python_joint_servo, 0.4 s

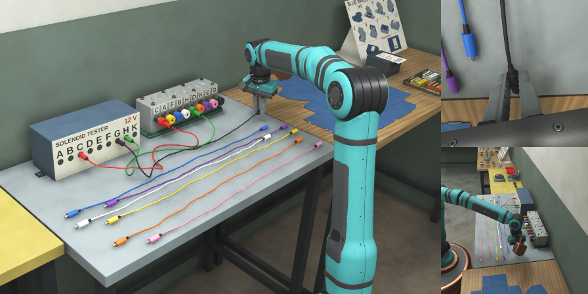R joints 40 8 96 -9 70 55, 579 -474 46, -1 -17 -98, 100 -3 0, 12. Camera -126 1131 865, 41 -77 -49, -86 -50 6
arm.servo_j([0.696, 0.148, 1.673, -0.149, 1.216, 0.952])
arm.gripper.move(0.012)

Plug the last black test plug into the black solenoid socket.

arm.servo_j([0.692, 0.126, 1.633, -0.100, 1.232, 0.591])
arm.gripper.move(0.000)
